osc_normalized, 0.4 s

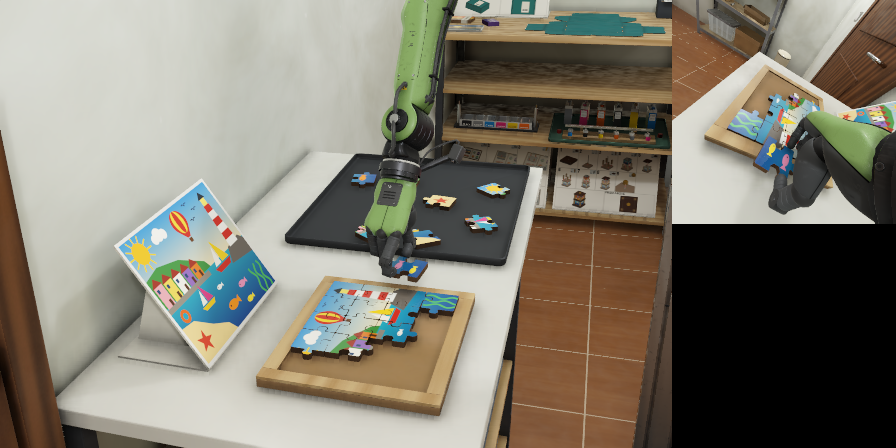R 260 -513 45, -8 4 -100, 99 -7 -8, 27, tips 16 19 107, 16 77 108, 7 45 63, -10 43 56. Base. Camera 1339 -157 623, -84 -36 -40, -38 92 -3

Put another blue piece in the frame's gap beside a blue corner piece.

[-0.005, 0.002, -0.001, 0.000, 0.000, 0.000, 0.75, 0.000, 0.000, 0.000, 0.000, 0.000, 0.000, 0.000, 0.000, 0.000, 0.000, 0.000, 0.000, 0.000, 0.000, 0.060]
